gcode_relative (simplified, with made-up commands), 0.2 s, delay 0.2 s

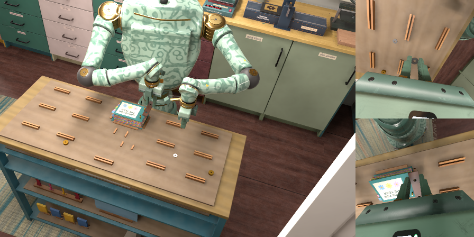R 301 -17 105, 1 0 -100, 25 97 0, 24. L 447 144 139, 0 -1 -100, -98 19 0, 17. Base. Camera 1417 66 1166, -70 3 -72, -5 99 10

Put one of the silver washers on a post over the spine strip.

T1 G91 G1 X1.6 Y-8.2 Z-3.2 A0.0 B0.0 C0.0 S18.8
T2 G91 G1 X0.0 Y0.0 Z0.0 A0.0 B0.0 C0.0 S0.0
